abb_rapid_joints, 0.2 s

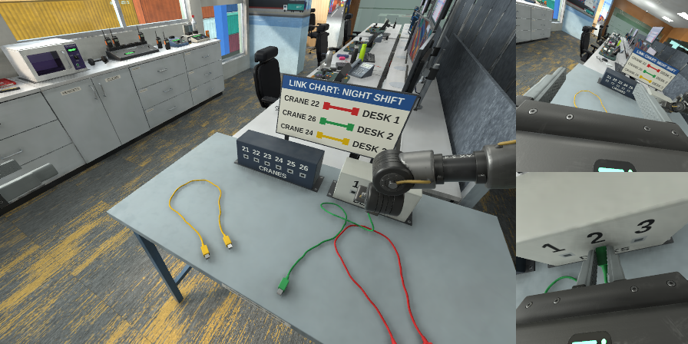R joints 96 45 -120 108 -71 -50 10, 592 -427 921, 59 -41 -69, -57 -82 0, 17. L joints -11 67 40 143 -41 -14 -72, 467 362 1212, 89 -44 -7, -42 -89 19, 110. Torso joints 747. Base. Camera 135 -8 1453, 76 -7 -64, -10 -100 0
T_ROB_R: MoveAbsJ [95.8,44.9,-120.1,108.4,-70.8,-50.0,9.7], vmax, fine, tool0;
T_ROB_R: g_MoveTo 16.8;
T_ROB_L: MoveAbsJ [-11.4,66.7,40.3,143.2,-40.6,-13.6,-71.5], vmax, fine, tool0;
T_ROB_L: g_MoveTo 110.0;
Set_torso [747.4];
Set_base [0.0,0.0,0.0];

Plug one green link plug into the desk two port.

T_ROB_R: MoveAbsJ [95.8,44.8,-120.1,108.6,-71.1,-50.0,10.0], vmax, fine, tool0;
T_ROB_R: g_MoveTo 31.8;
Set_base [-0.3,0.0,0.0];
